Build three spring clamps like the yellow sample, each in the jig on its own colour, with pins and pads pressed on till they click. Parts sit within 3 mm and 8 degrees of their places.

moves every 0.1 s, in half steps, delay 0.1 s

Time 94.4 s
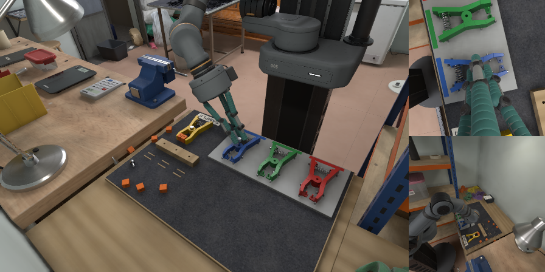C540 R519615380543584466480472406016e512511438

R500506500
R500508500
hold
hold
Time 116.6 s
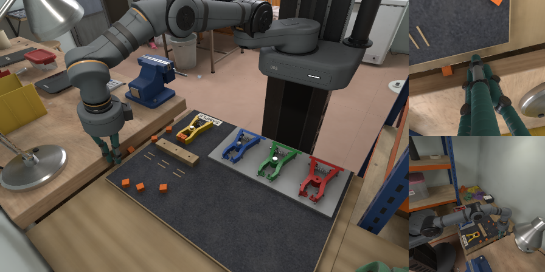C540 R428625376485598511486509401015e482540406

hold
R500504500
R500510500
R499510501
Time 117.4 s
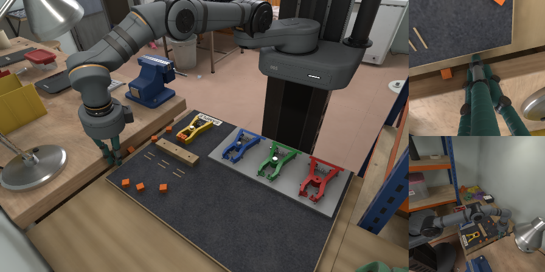C540 R427628377485598511486509401015e482541406

R500504500
hold
R500502500
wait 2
R499502501
R496502502
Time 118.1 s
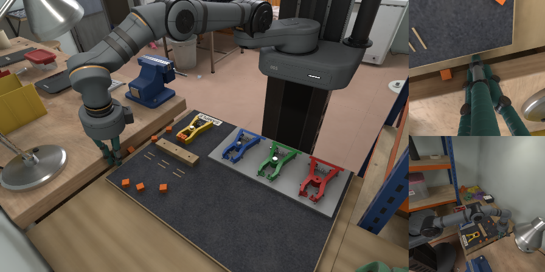C540 R427628377485598511486509401015e482542406

hold
hold
R496502502
R495502503
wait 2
R495502503501500501492
R495502503501500501492
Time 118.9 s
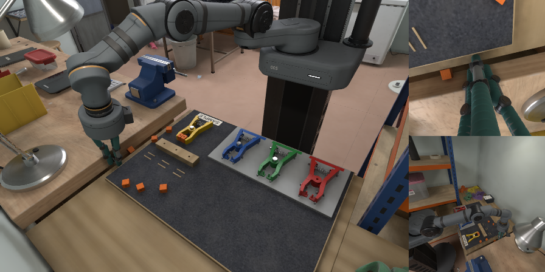C540 R427628377485598511486509401015e481542406

R495502503501500501492
R497500503500500500488
R499502501
hold
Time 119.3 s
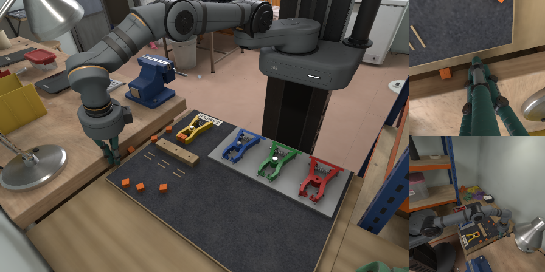C540 R427628377485598511486509401007e481542406

R499502501
hold
hold
hold
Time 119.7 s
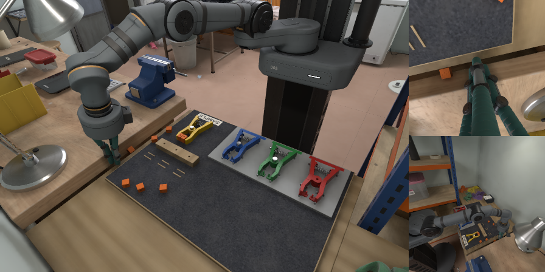C540 R426628377485598511486509401006e481542406

R500498500
R501496499
R503488497
R504482496
R508472491
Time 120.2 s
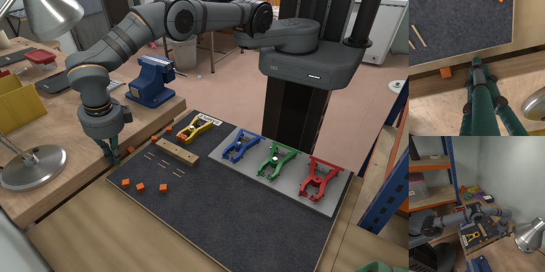C540 R427627377485598511486509401006e481541406

R515468486
R526468480
R535472475
R545478473
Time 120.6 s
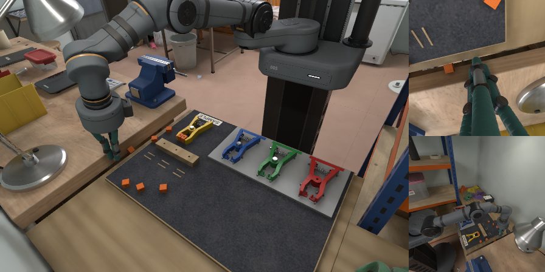C540 R430621374485598511486509401006e484536405

R554486473
R547494478e525490496
R533496484
R518500492
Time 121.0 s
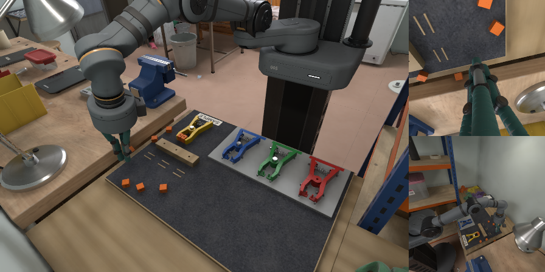C540 R440617368484598511486509401006e490532403

hold
hold
hold
R512496495495500493500
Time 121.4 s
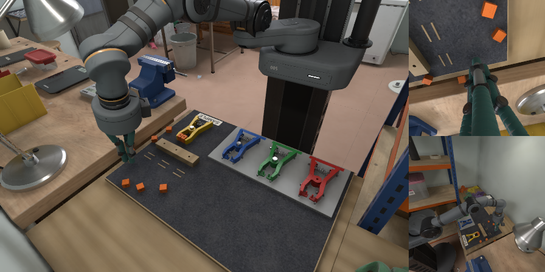C540 R442617367485598511486509401006e491531402

R531494490488500487500
R552494484485500481500
R572494476483500477500
R594496466480500474500
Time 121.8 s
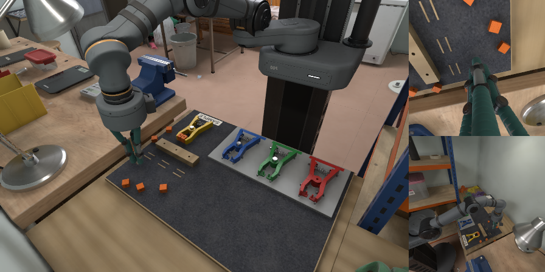C540 R453616364498600501487500401006e492528406

R613498461479500473500
R622500459478500470500e525488523
R626504457478500470500e527494518
R626508455478500470500e526500513
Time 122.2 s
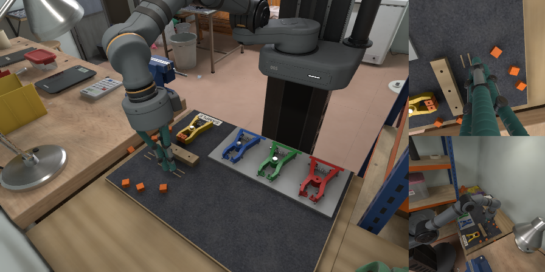C540 R475616356515598487486489402006e496525409

R622510456478500470500e525504511
R615514461477500472500e522512512
R600518466479500473500e516524509
R568528478485500481500
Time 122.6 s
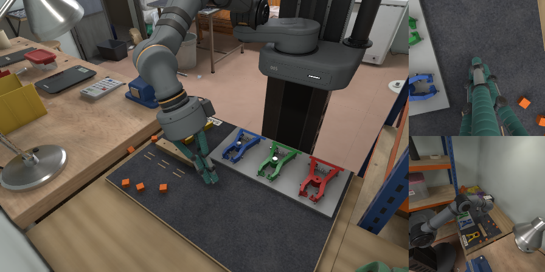C540 R504619346537588471482476405006e503527412

R536536487491500489500
R512524495497500495500
R503508500
R500502500
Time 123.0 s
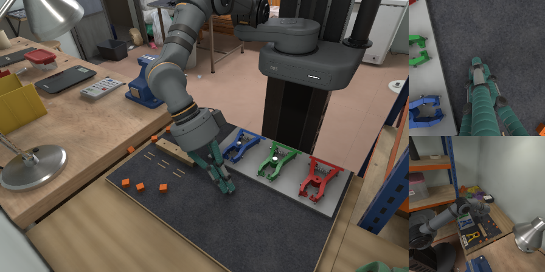C540 R508624344541585467480473406006e503531412

hold
R500502500500500500520
hold
hold
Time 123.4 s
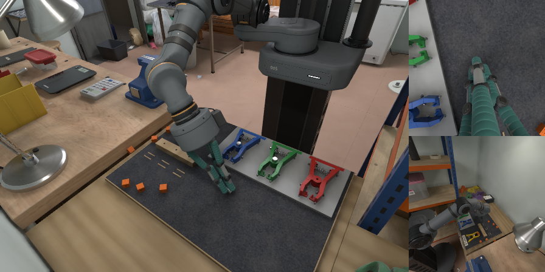C540 R508624344541585467480473406010e503531412

hold
hold
hold
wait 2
R500486500
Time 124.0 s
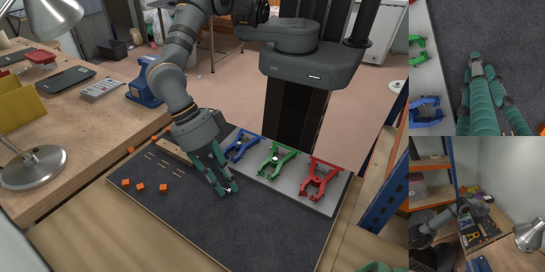C540 R508624344541585467480473406026e503531412

R500472500
R501462499
R501462499502498504500
R504480498511492521500
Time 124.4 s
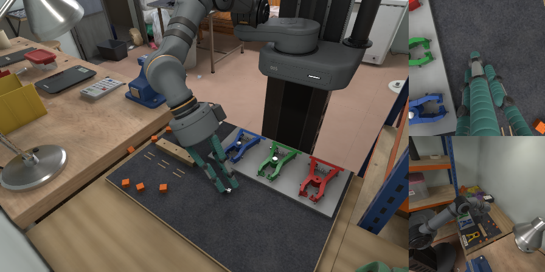C540 R508619344541585467480473406026e504528413

R511498494523486537500
R515512489530482548500
R515518486533480551500
R509518490528482544500
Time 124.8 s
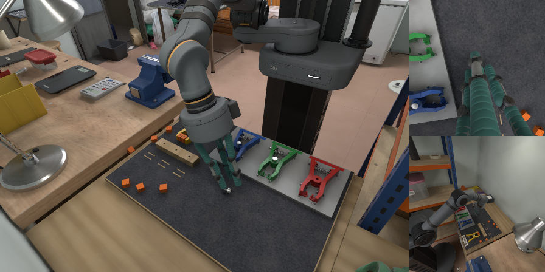C540 R510617343522596483494483402026e513521405

R504514493520488531500
R503510497511494518500
hold
R500500500
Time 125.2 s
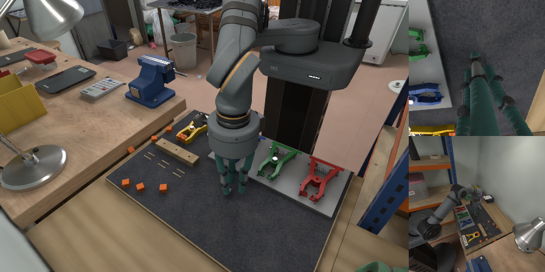C540 R512620341500600499505499400026e522521394

hold
R500502500
R499510501
R497516503
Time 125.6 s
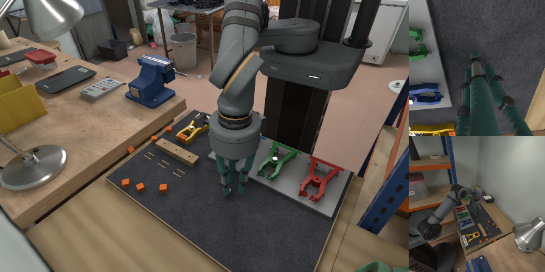C540 R512620341499600499506499400026e523522394

R499520501
R501518501
R500512500
R500506500
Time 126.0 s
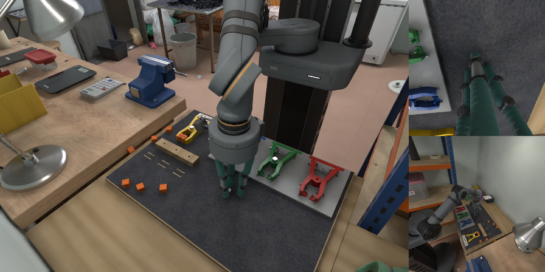C540 R512624342499600499506499400026e522523394

hold
hold
R500500500500500500483
hold
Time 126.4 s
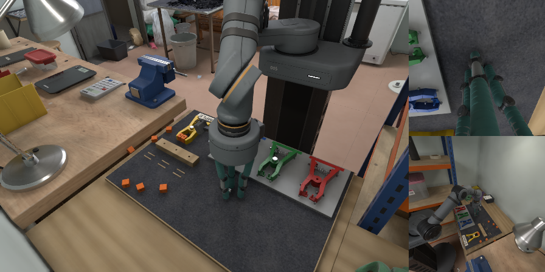C540 R512625342499600499506499400026e522524393

hold
hold
hold
hold
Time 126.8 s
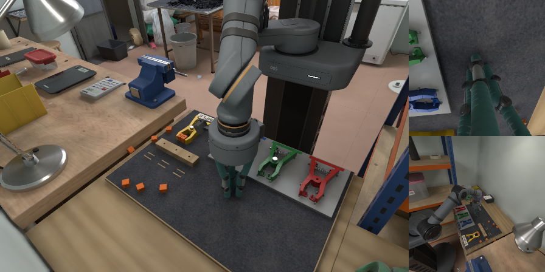C540 R511625342499600499506499400017e522524393

hold
hold
hold
hold
R500494500
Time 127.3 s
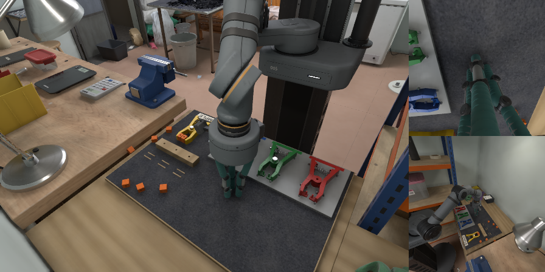C540 R511625342499600499506499400016e522524393

R500486500
R500480500
R503474500
R513452498495502493500e500480524
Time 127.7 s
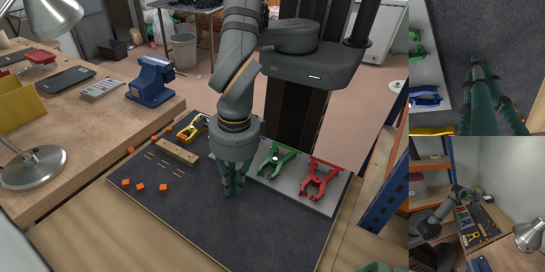C540 R512622342499600499506499400016e522522394

R530430497489504482500
R560422492481506473500
R593430486478508467500
R618450482478510464500
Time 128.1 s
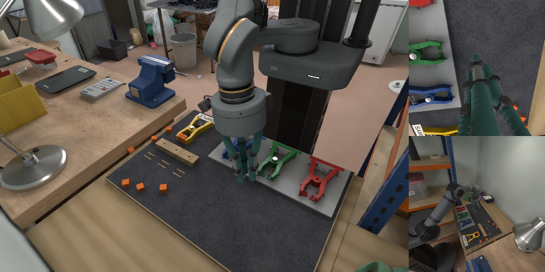C540 R521607340513598488501488401016e523516402

R629468481477510463500
R633488480477508463500
R633502480478508462500
R632522481478508462500e532536518
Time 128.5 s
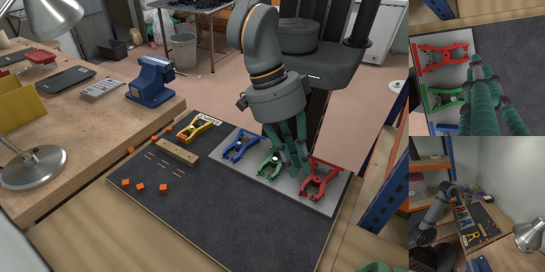C540 R549601336537588471489473404016e528512410

R624540482478508462500e533558514
R601560486480508466500e530578503
R574576489484506473500e525590499
R539574492491504484500e514576494
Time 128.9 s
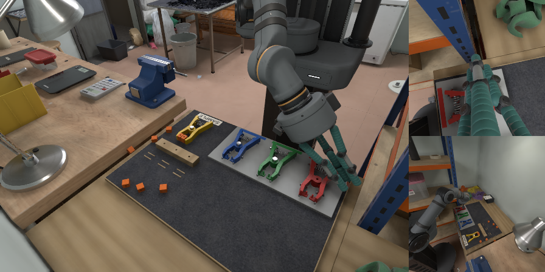C540 R574611333556571457476464410016e535522412

R514562499e505554491
R501536501
R499514501
hold
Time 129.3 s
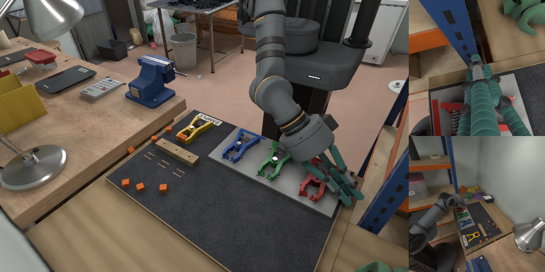C540 R577621332559567454473463411016e537534411

hold
R497500503
R493500505
R491498508
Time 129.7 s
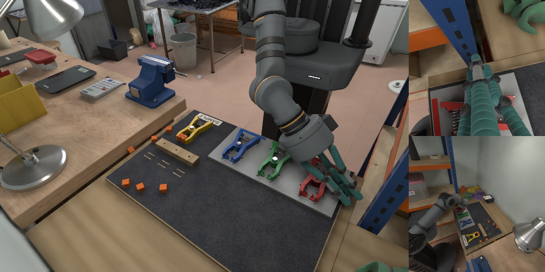C540 R577622332558567454473463411016e537534411

R489496509
R486494509
R484496512
R480500514
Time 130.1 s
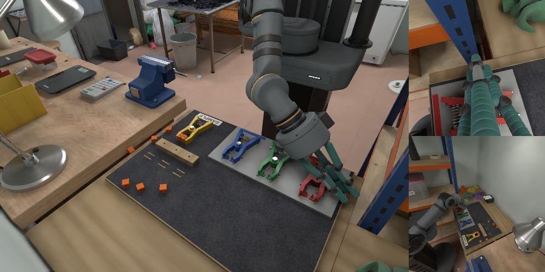C540 R575620334559567454473462411016e536534412

R480506514
R486506509
R490502505
R495488503
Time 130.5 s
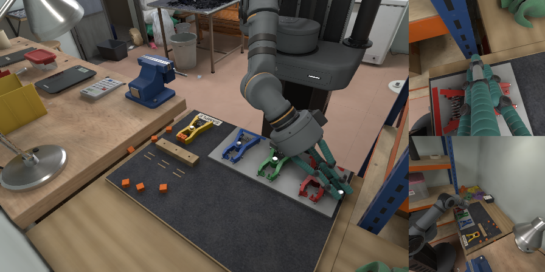C540 R573621336559566454473462411016e535533414

R493472505502500504500
R489462512509500511500
R484464521517498520500
R471472533526498531500
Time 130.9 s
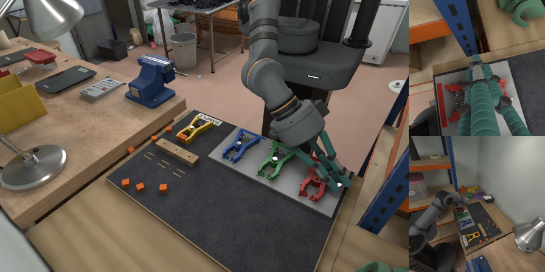C540 R571614338555572457475465410016e535527415

R461482543529500537500
R465498536523500531500
R479512521515500522500
R489514509
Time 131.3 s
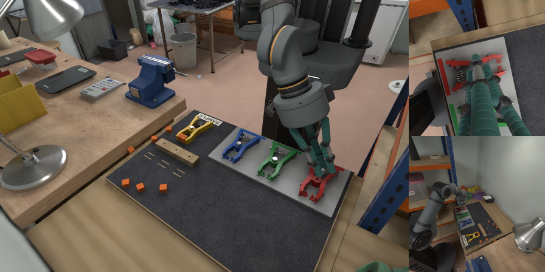C540 R564612345537588470482476405016e537513415

hold
R500500503501500501500
hold
hold
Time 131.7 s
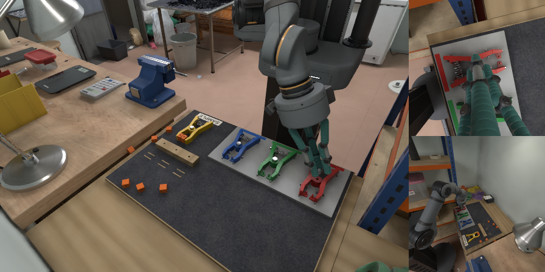C540 R563613346534590473483477404016e537512413

R501506499
R504508498
R504508498499500499500
R504506498
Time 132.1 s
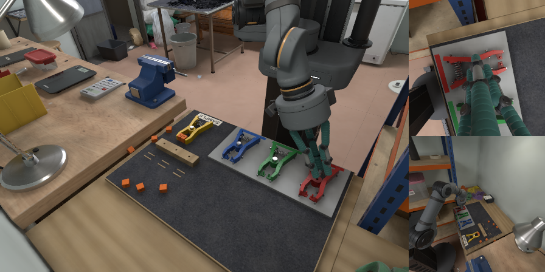C540 R564614346534590473483477404016e538513413

R501504499
R501504499
R501506499
R500506500
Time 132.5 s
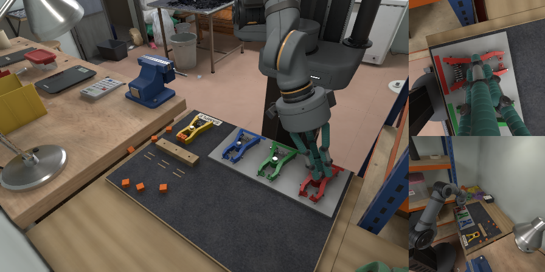C540 R564615345535590472483477404016e538513413

R500504500
hold
hold
R499506499
R499508499
